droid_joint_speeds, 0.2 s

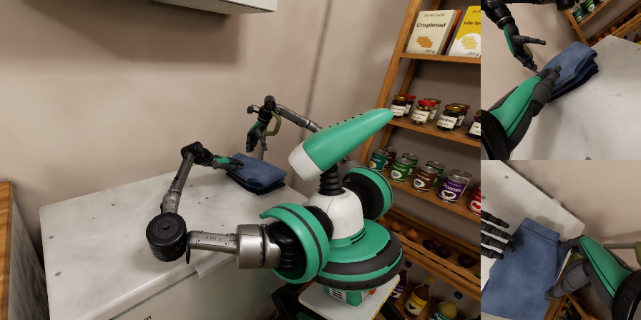R joints 132 34 -81 79 -82 102 -130, 581 -118 987, -42 9 -90, 91 0 -42, 96, tips 15 -12 123, 21 106 124, 4 107 125, -12 107 121, -28 104 102. L joints 109 55 -71 101 125 -67 -41, 540 91 912, 2 -26 -97, -8 96 -26, 29, tips 56 -104 74, 27 -143 97, 4 -153 102, -18 -145 97, -40 -120 89. Torso joints 82. Base. Camera -137 620 1420, 67 -60 -44, -64 -77 8

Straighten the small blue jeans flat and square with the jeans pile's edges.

[0.00, -0.01, 0.00, -0.02, 0.00, 0.00, -0.01, 0.00, 0.000, 0.000, 0.000, 0.000, 0.000, 0.000, 0.000, 0.000, 0.000, 0.000, 0.000, 0.000, 0.000, 0.000, 0.000, 0.00, 0.00, 0.00, -0.01, 0.00, 0.00, 0.00, 0.70, 0.000, 0.000, 0.000, 0.000, 0.000, 0.000, 0.000, 0.000, 0.000, 0.000, 0.000, 0.000, 0.000, 0.000, 0.000, 0.000, 0.000, 0.000, 0.00]
